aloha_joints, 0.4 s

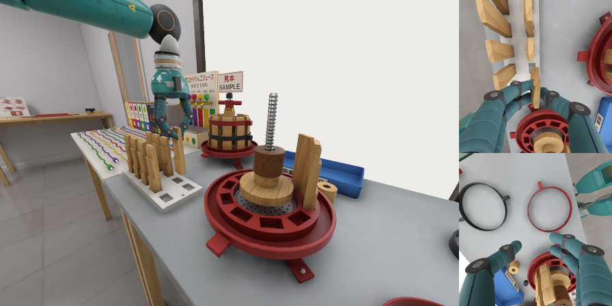R joints 100 63 -72 118 103 -90 -69, 386 -143 214, 0 0 -100, -82 57 0, 44, tips 0 -31 145, 12 30 146, -12 30 147. L joints 92 79 -81 92 -79 83 13, 491 356 165, 0 -1 -100, 94 -33 0, 5, tips 0 12 144, 12 -10 146, -12 -10 146. Torso joints 477. Base. Head 27 20. Camera 191 42 252, 84 43 -34, 45 -89 0
[1.599, 1.373, -1.411, 1.604, -1.377, 1.456, 0.226, 0.04, 0.000, 0.012, 0.144, 0.012, -0.010, 0.146, -0.012, -0.010, 0.146, 1.741, 1.108, -1.251, 2.054, 1.804, -1.571, -1.210, 0.35, 0.000, -0.031, 0.145, 0.012, 0.030, 0.146, -0.012, 0.030, 0.147, 0.477, 0.000, 0.000, 0.000, 0.470, 0.346]

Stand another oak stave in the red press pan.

[1.650, 1.222, -1.347, 1.558, -1.392, 1.546, -0.352, 0.00, 0.000, -0.018, 0.126, 0.012, 0.014, 0.133, -0.012, 0.014, 0.133, 1.741, 1.108, -1.251, 2.055, 1.803, -1.571, -1.209, 0.36, 0.000, -0.032, 0.145, 0.012, 0.031, 0.146, -0.012, 0.031, 0.147, 0.477, 0.000, 0.000, 0.000, 0.470, 0.346]
